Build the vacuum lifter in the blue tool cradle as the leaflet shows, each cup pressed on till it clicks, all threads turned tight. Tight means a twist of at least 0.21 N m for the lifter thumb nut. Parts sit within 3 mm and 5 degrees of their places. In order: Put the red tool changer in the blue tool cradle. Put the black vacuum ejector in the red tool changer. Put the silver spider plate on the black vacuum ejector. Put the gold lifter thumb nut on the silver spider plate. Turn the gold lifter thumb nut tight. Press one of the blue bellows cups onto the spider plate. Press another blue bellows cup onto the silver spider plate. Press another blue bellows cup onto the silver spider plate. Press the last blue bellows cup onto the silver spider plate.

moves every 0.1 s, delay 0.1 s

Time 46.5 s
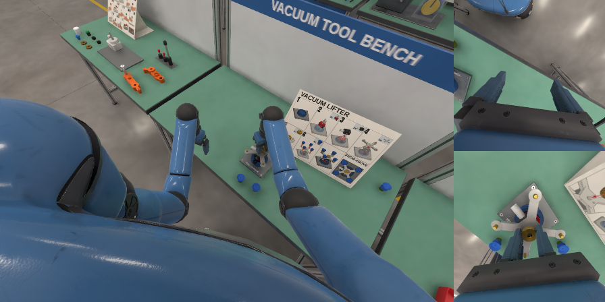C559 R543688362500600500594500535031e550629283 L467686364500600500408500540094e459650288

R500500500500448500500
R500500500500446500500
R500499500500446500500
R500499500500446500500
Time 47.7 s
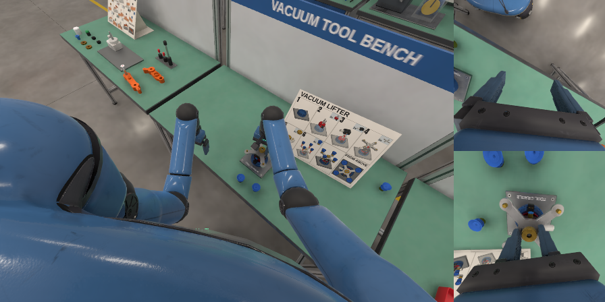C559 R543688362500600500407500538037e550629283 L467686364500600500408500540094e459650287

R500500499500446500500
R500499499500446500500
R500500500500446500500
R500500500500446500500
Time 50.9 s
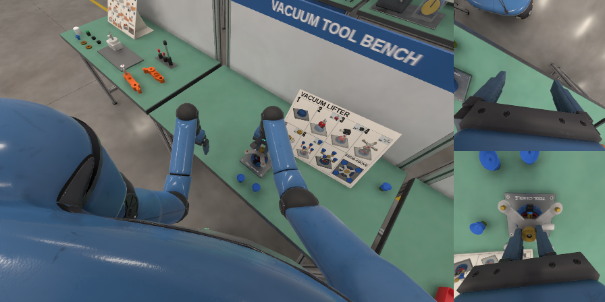C559 R543688362500600499421500561029e550629283 L467686364500600500408500540094e459650287

R500499500500554500500
R500499500500554500500
R500499500500555500500
R500499500500555500500
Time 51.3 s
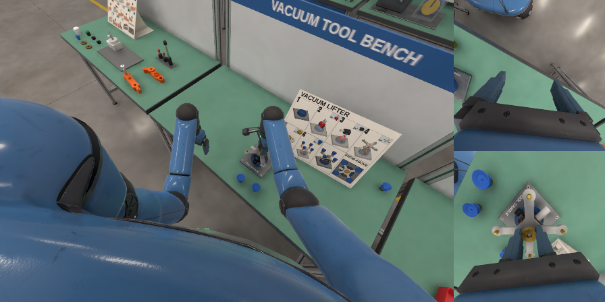C559 R543688362500600499492500600029e550629283 L467686364500600500408500540094e459650287

R500499500500555499500
R500499500500555499500
R500499500501554500500
R500499500501550500500
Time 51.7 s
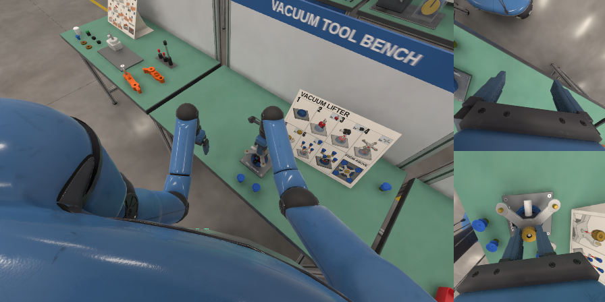C559 R543688362500600499569500572029e550629283 L467686364500600500408500540094e459650287

R500499500500532500500
hold
hold
hold
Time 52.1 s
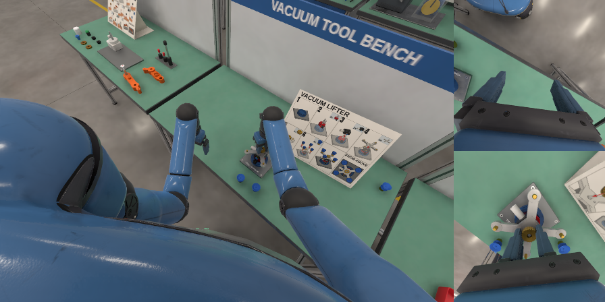C559 R543688362500600500595500532029e550629283 L467686364500600500408500540094e459650287

hold
hold
R499498499
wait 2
R500498500
hold
R500498500500500500510
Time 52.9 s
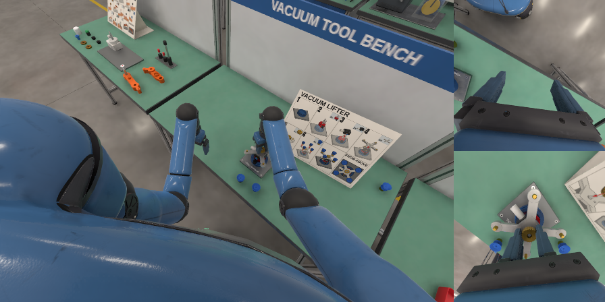C559 R542688362500600500595500532029e550629282 L467686364500600500408500540094e459650287

R500498500500499500508
R500498500500494500500
R500498500500475500500
R500499499500456500500
R500500499500448500500
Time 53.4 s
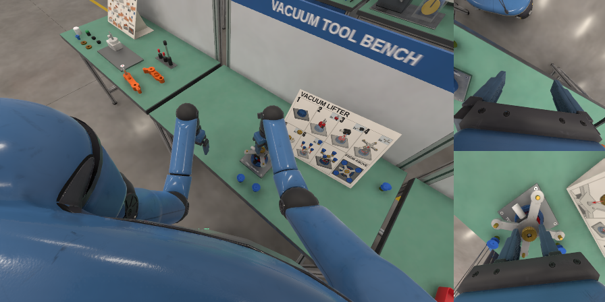C559 R542688362500600500588500548037e550629283 L467686364500600500408500540094e459650287

R500500499500446500500
R500500499500446500500
R500500500500446500500
R500500500500446500500
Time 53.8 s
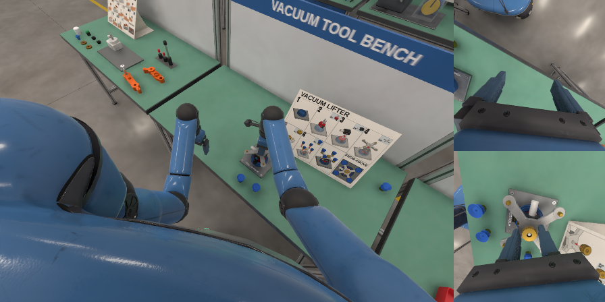C559 R542688362500600500526500597037e550629283 L467686364500600500408500540094e459650287

R500500500500446500500
R500500499500446500500
R500500499500446500500
R500500500500446500500
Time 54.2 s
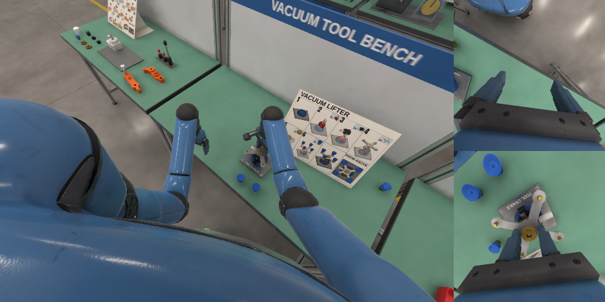C559 R542688362500600500446500584037e550629283 L467686364500600500408500540094e459650287

R500500500500446500500
R500499500500446500500
R500499500500446500500
R500500500500446500500
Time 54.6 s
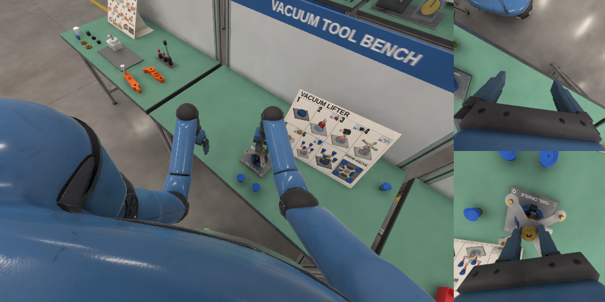C559 R542688362500600500402500518037e550629282 L467686364500600500408500540094e459650287

R500500499500446500500
R500499499500446499500
R500499500500446499500
R500500500500446500500
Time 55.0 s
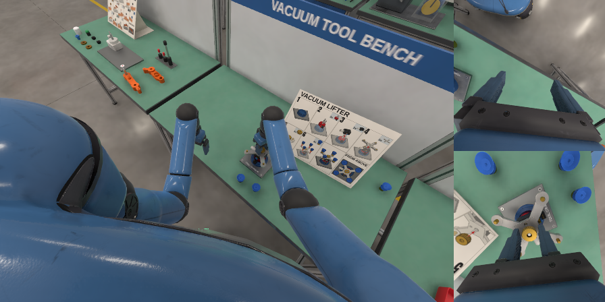C559 R542688362500600500420500440037e550629282 L467686364500600500408500540094e459650287

R500500500500447500500
R500500500500446500500
R500500500500446500500
R500499500500446500500
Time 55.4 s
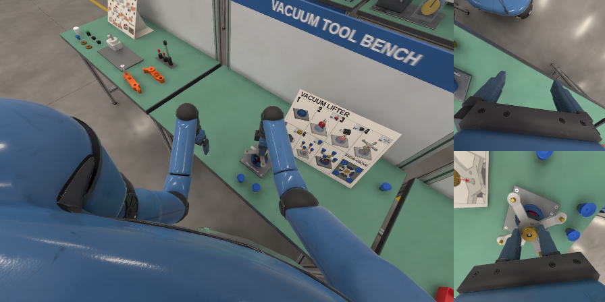C559 R542688362500600500490500400037e550629283 L467686364500600500408500540094e459650287

R500499500500446500500
R500499500500446500500
R500500499500450500463
R500500499500468500500
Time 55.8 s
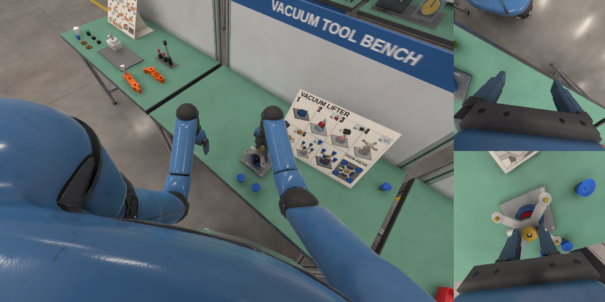C559 R542688362500600500567500425037e550629283 L467686364500600500408500540094e459650287

R500500500500491500500
R500499500500519500500
R500499500501543500500
R500499500500553500500
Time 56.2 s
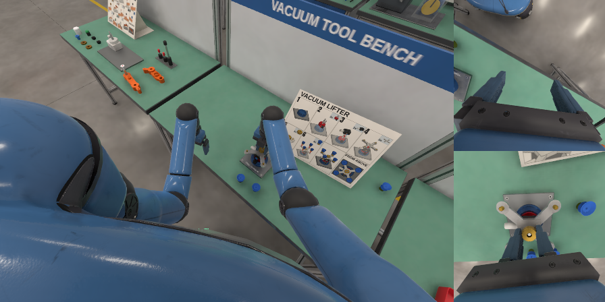C559 R542688362500600500577500437029e550629283 L467686364500600500408500540094e459650287

R500499500500555500500
R500499500500555500500
R500499500500554500500
R500499500500554500500
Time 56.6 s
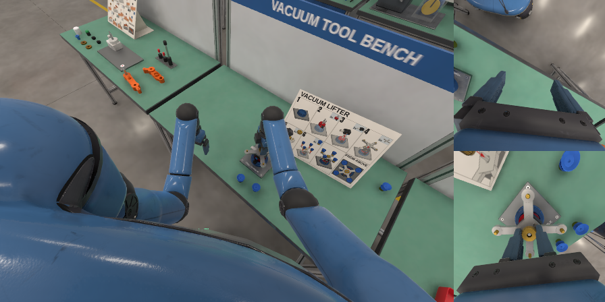C559 R542688362500600500506500400029e550629282 L467686364500600500408500540094e459650287

R500499500500555500500
R500499500500555500500
R500499500500554500500
R500499500500554500500
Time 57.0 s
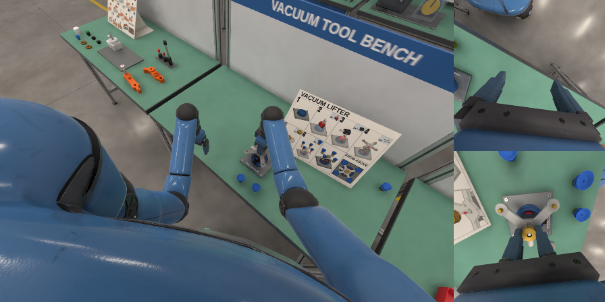C559 R542688362500600500430500428029e550629283 L467686364500600500408500540094e459650287

R500499500500555500500
R500499500500555500500
R500499500500554500500
R500499499500555500500
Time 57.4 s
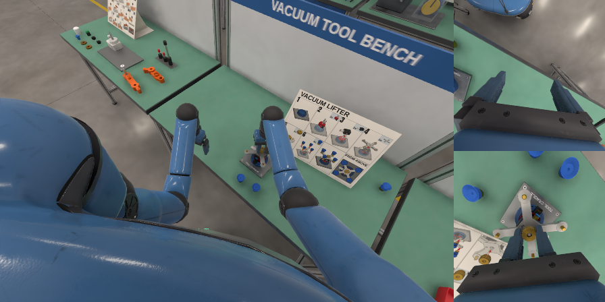C559 R543688362500600500400500504029e550629283 L467686364500600500408500540094e459650287

R499499499500555500500
R499499500500554500500
R499499500500554500500
R500499500500555500500
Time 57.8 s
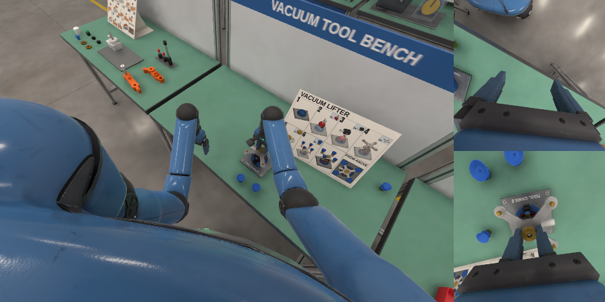C559 R542688362500600500435500576029e550629283 L467686364500600500408500540094e459650287

R500499500500555500500
R500499500500554500500
R499499500501554500500
R499499500501555500500
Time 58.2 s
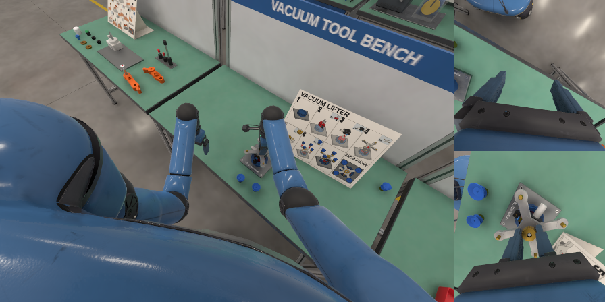C559 R543688362500600499513501599029e550629283 L467686364500600500408500540094e459650287

R499499500501555500500
R500499500500555501500
R500499500500550501500
R500498500500531500500
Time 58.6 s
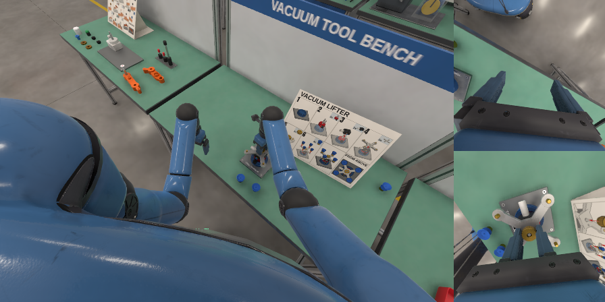C559 R542688362500600500582500557029e550629283 L467686364500600500408500540094e459650287

R499498500500511500500
hold
hold
hold
